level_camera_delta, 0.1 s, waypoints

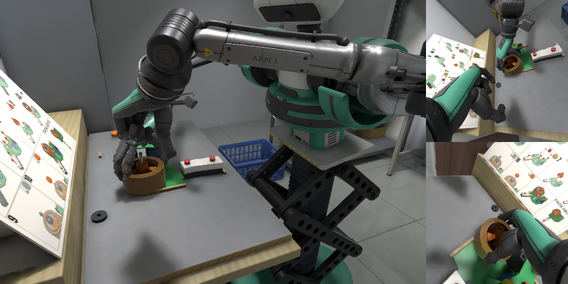R -173 363 602, 1 100 -8, -69 -5 -72, 96, tips 15 -12 123, 21 107 124, 4 107 125, -13 105 122, -28 101 104. L -105 227 435, -1 100 1, 67 1 -74, 37, tips 15 -11 113, 15 -83 114, 7 -44 74, -10 -40 66, -21 -39 60. Base. Camera 440, 0 43 90, 100 1 0

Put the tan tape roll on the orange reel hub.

R500498500500500500496t501500500i500501500m500501500r500501500l500501499 L500500501499501500499t500499499i500500500m500500500r500500500l501500500 B500500500
